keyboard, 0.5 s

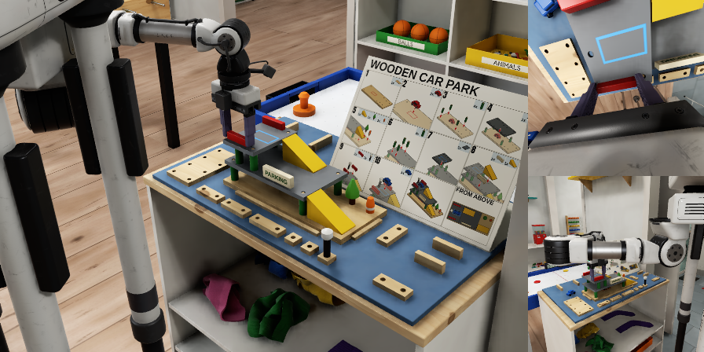R -84 611 1281, 0 100 0, 69 0 -73, 66. Base. Camera 757, -2 49 87, 100 4 0

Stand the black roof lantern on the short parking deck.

> r8 z11
